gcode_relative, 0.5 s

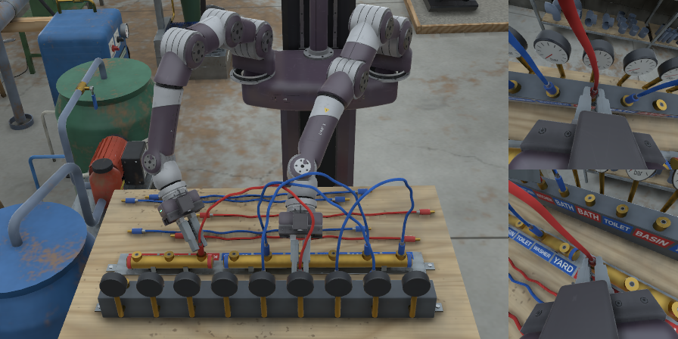R 583 -289 67, 58 44 -69, 63 -78 3, 11. L 699 -45 100, 79 -1 -61, -2 -100 0, 13. Base. Camera 1736 -17 1084, -82 -9 -57, -7 100 -5

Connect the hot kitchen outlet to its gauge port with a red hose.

T1 G91 G1 X-0.5 Y1.7 Z-1.3 A0.2 B0.3 C-6.0 S0.0
T2 G91 G1 X-0.1 Y1.6 Z-1.8 A-0.1 B0.0 C-6.4 S0.0
